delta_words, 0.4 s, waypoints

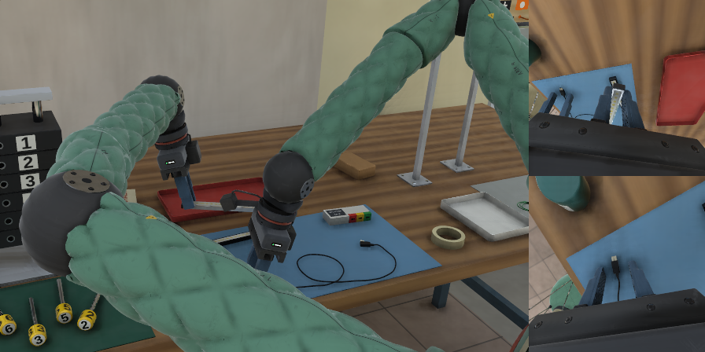R 16 673 987, -25 97 -5, -18 0 98, 38. L -115 591 1125, 26 97 0, 0 0 100, 17. Camera 693, 2 43 90, 100 -6 0

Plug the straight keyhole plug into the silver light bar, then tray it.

R right 1 down 4 tipaway 0 close 38 L right 0 tipaway 0 close 17
